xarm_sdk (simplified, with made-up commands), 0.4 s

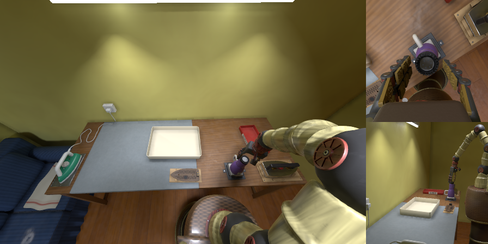R 390 -184 235, 12 -6 -99, -45 -89 0, 69. Base. Camera 52 194 969, 64 3 -76, 5 -100 0
arm.set_servo_cartesian([390.1, -184.2, 235.2, 179.9, -7.8, -26.8])
arm.set_gripper_position(446)
base.move(0.0, 0.0, 0.0)

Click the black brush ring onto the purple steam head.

arm.set_servo_cartesian([389.4, -184.6, 315.7, 179.9, -7.7, -26.8])
arm.set_gripper_position(582)
base.move(0.0, -0.2, 0.0)
